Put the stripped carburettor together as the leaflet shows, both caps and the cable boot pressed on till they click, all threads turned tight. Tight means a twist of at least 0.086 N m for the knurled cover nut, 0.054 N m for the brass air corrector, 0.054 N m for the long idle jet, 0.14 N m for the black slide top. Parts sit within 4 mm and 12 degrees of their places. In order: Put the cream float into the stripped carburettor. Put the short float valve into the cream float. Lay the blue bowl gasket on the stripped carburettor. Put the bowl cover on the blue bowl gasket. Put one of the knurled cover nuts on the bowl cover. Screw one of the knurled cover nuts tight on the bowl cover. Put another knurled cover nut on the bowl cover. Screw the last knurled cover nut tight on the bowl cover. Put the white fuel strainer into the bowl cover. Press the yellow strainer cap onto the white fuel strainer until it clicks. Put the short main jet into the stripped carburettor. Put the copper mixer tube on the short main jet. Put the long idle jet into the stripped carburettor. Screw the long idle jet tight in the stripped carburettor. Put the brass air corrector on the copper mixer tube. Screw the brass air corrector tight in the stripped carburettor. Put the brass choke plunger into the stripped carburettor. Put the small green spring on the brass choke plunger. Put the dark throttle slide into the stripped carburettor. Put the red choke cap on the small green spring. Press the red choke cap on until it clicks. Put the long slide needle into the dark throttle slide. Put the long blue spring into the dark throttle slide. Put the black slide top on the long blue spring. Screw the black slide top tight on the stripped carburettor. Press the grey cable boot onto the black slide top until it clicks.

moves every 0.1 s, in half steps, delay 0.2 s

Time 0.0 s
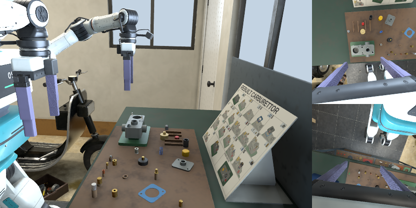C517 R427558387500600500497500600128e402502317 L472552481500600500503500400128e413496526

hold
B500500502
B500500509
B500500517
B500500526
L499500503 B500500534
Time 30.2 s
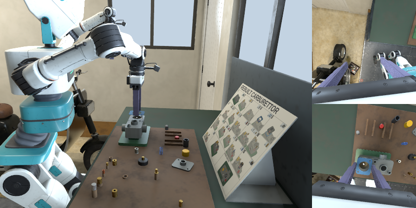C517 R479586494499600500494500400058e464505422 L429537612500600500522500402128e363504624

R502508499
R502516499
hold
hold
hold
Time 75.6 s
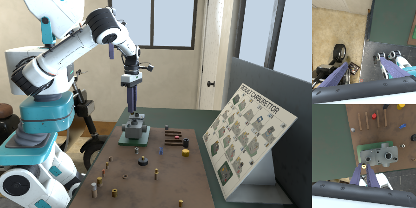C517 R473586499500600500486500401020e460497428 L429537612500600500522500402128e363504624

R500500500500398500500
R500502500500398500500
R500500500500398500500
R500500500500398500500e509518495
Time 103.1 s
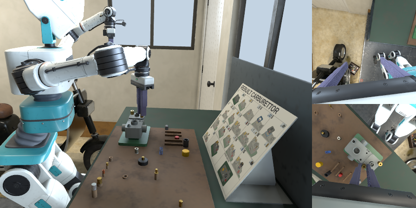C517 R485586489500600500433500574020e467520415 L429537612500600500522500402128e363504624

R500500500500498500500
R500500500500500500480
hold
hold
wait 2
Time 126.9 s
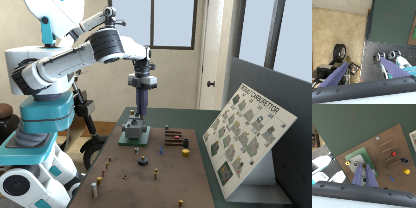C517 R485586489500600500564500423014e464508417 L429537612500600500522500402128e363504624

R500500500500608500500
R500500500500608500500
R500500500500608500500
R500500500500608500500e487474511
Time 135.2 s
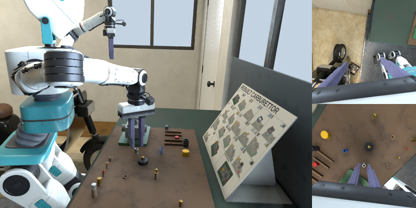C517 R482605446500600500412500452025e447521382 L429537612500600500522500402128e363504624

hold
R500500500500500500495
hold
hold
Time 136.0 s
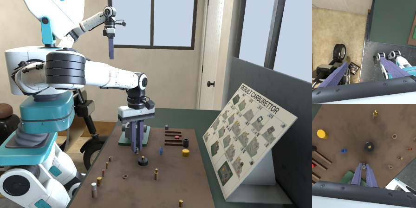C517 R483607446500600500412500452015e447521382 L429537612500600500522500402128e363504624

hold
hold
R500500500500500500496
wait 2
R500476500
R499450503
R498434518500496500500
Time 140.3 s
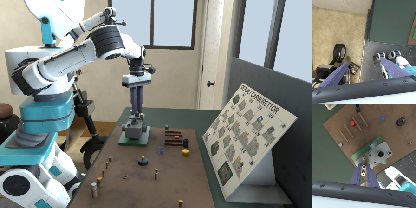C517 R479586494500600500428500431019e464506421 L429537612500600500522500402128e363504624

R522476479500498500500
R542476460500496500500
R557490443500494500500
R567506435500492500500e494514462
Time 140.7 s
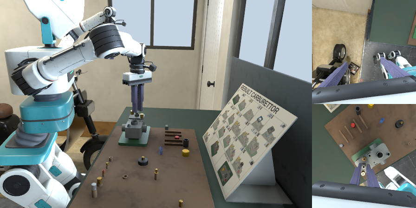C517 R482582491500600500429500430030e463506417 L429537612500600500522500402128e363504624

R568516433500492500500
R567520435499492498500
R567524435497494499500
R567528435498494501500
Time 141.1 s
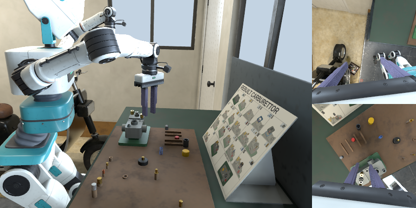C517 R497583476500600501433500426038e462510409 L429537612500600500522500402128e363504624

R567530435499492498500
R565530436499492498500
R565532436499494498500
R564536439499494498500
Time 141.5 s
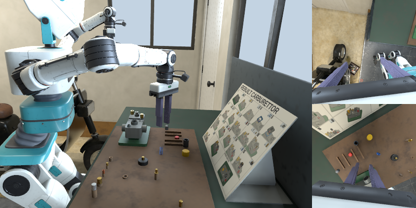C517 R511589462499600500437500422038e462516405 L429537612500600500522500402128e363504624

R561540442499492498500
R557540448499492498500
R541536462
R524528478499498498500
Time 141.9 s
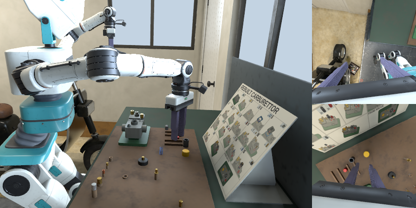C517 R525598448499600500442500419038e465523406 L429537612500600500522500402128e363504624

R509516490499498498500
hold
R500500500
hold
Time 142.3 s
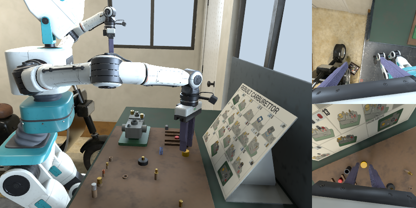C517 R530603444500600500444500417038e465525407 L429537612500600500522500402128e363504624

R500502500
R501510502
R501518502
R500520500
R500518500
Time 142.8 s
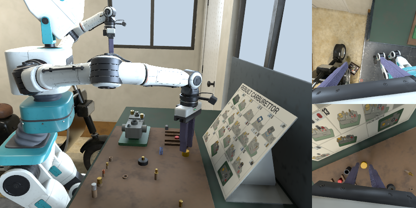C517 R530604444500600500444500417038e466526407 L429537612500600500522500402128e363504624

R500510500
hold
hold
R500500500500500500495
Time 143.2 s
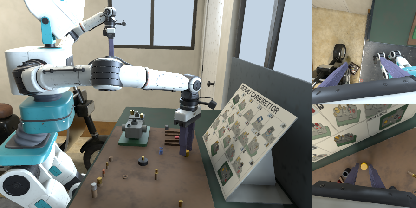C517 R530607444500600500443500418038e466527407 L429537612500600500522500402128e363504624

hold
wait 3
R500500500500500500495
hold
R500500500500500500495
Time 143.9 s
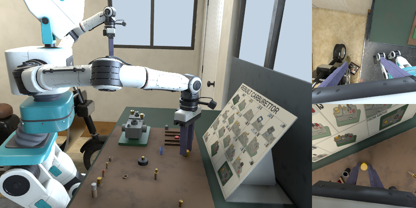C517 R530607444500600500443500418029e466527407 L429537612500600500522500402128e363504624

hold
R500500500500500500495
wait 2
R492478507500496500500e497482499
R481456518500494500500e494470496
R464444535500490500500e491466493
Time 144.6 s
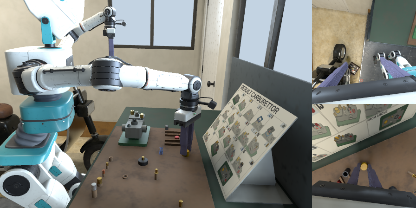C517 R529606445500600500445500417028e465526407 L429537612500600500522500402128e363504624

R449446550501488502500
R439448558501486502500
R436452561501486502500
R435458564501486502500
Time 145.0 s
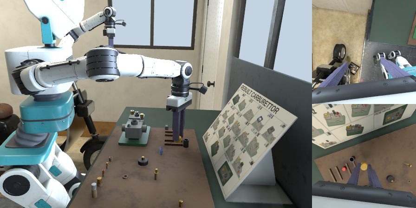C517 R519594455501600500452500412028e463518405 L429537612500600500522500402128e363504624

R434462567501486502500
R433464565501486502500
R433466565501486502500
R432470567500486500500e500470528
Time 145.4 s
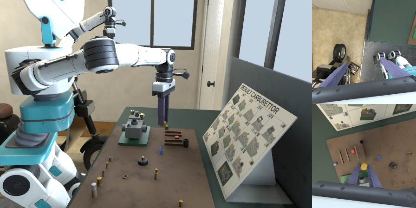C517 R504585469500600500462500408028e462513407 L429537612500600500522500402128e363504624

R430472568500486500500
R430478568501486502500
R431488566501486502500
R443504557501488502500
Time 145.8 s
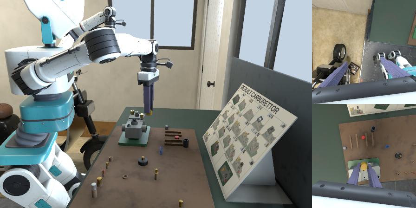C517 R489579484501600500472500404028e462507414 L429537612500600500522500402128e363504624

R455520545501490502500
R475524525
R494516507
R500508500
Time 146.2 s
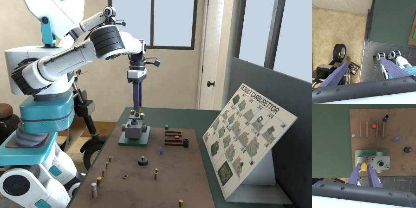C517 R479581494500600499479499402028e464506421 L429537612500600500522500402128e363504624

hold
hold
R500512500500500500490
R502522499
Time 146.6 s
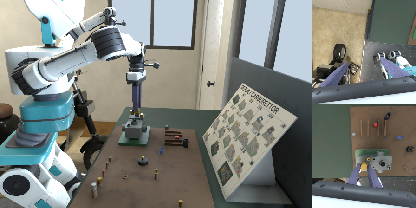C517 R479582494500600500479500402028e464507421 L429537612500600500522500402128e363504624

R502516499
R500504500
hold
hold
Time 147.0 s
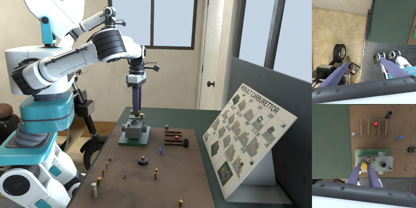C517 R479585494500600500479500402027e465508421 L429537612500600500522500402128e363504624

hold
hold
R500510500
R500516500
R500516500
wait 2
R500506500
R500496500
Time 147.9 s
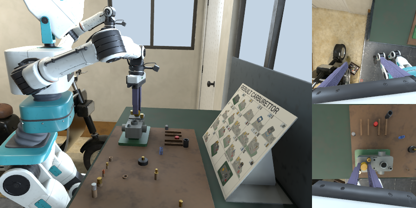C517 R479586494500600500479500402027e465508421 L428537612500600500522500402128e363504624

R500494500
hold
hold
hold
R500496500
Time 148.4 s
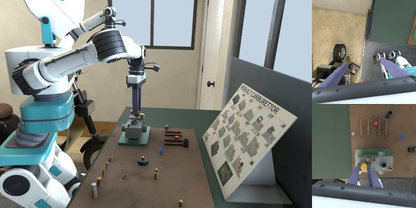C517 R479586494500600500479500402027e465508421 L429537612500600500522500402128e363504624

R502500499500500500510
R502500499500500500507
hold
hold
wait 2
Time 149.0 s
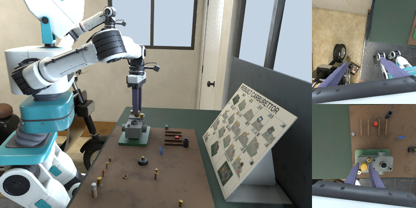C517 R479585494500600500479500402034e465508421 L429537612500600500522500402128e363504624

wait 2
R498488501
R498476494500498500484
R491472467500490500500e483482468
R483476436500482500500e475490437
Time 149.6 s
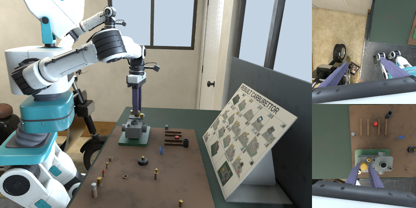C517 R479584494500600500479500402034e464507420 L429537612500600500522500402128e363504624

R479490414500476500500
R477506404500476500500
R475518402498476501500
R474522401498474501500
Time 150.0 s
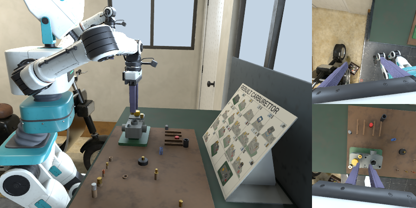C517 R475580479500600501494501400034e458508402 L429537612500600500522500402128e363504624

R477524402498474501500
R475526402498476501500
R476528404498476501500e433542423
R476530404498476501500e425546428
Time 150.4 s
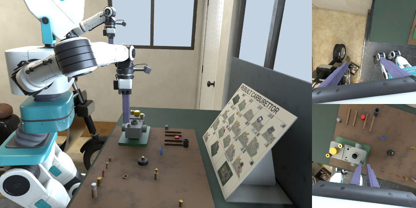C517 R470585457500600501513501401018e446518382 L429537612500600500522500402128e363504624

R476534404498474501500e419554435
R476536406498474501500
R478538410498476501500
R478542416498478501500
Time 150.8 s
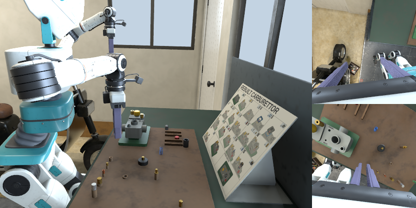C517 R464592435500600501532501405018e427530366 L429537612500600500522500402128e363504624

R485538439498482501500
R492530462498488501500
R498516484497494499500
hold
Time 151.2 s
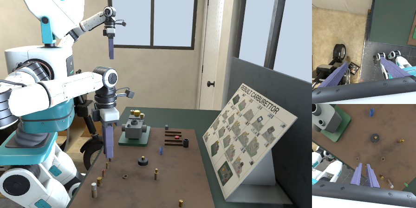C517 R460601420500600501546501411018e412540361 L429537612500600500522500402128e363504624

R500500500
hold
R500502500
R500514500
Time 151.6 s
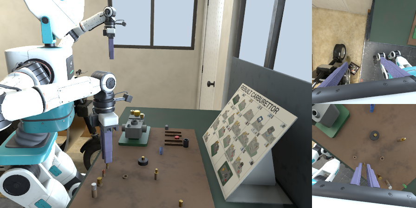C517 R460602418500600500548500412018e411540361 L429537612500600500522500402128e363504624

R500524500
R500516500
hold
R500500500
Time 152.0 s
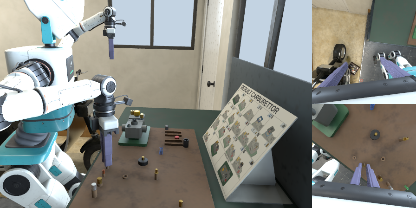C517 R460606418500600500548500412018e411540361 L429537612500600500522500402128e363504624

R500500500500500500492
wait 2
R500500500500500500496
hold
R500500500500500500497
